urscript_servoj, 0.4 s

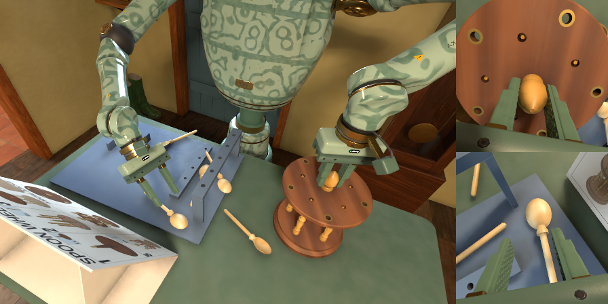R joints 55 26 -76 69 -99 47 -62, 532 -43 54, 20 67 -71, 96 -28 0, 44. L joints -58 131 37 110 117 -66 -91, 418 304 181, 1 0 -100, 38 -92 0, 28. Torso joints 468. Camera 833 224 581, -68 -25 -69, -41 91 6
servoj([0.9638, 0.4501, -1.3210, 1.2051, -1.7270, 0.8249, -1.0899]) # right
rq_move(153) # right
servoj([-1.0196, 2.2830, 0.6424, 1.9155, 2.0447, -1.1474, -1.5834]) # left
rq_move(190) # left
set_torso([0.468])

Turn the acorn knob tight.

servoj([0.9490, 0.4824, -1.2970, 1.1687, -1.6590, 0.8613, -1.2250]) # right
rq_move(186) # right
servoj([-1.0333, 2.2850, 0.6421, 1.9086, 2.0389, -1.1398, -1.5897]) # left
rq_move(254) # left
